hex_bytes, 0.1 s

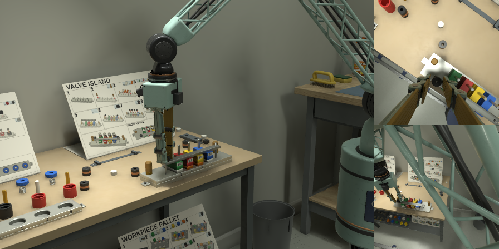R -80 526 1451, 0 100 1, 38 -1 92, 37. Base. Camera 621, -1 28 96, 100 2 0

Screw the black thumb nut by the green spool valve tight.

8008007FA8007FF7F7FF7800800800
